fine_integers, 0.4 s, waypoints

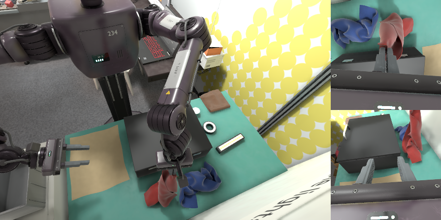R 447 -206 260, 19 89 -42, 98 -21 0, 46. L 629 56 248, 13 -1 -99, -33 -94 -3, 2. Base. Camera 743 -65 848, -50 30 -82, 44 90 6
44661,-20558,25990,-17060,-13866,-10887,4597,62935,5630,24823,-30818,5277,-2092,225,0,0,0

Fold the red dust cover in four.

44592,-20568,29859,-17055,-13855,-10871,4597,62910,5550,28688,-30815,5292,-2080,130,-14,17,3
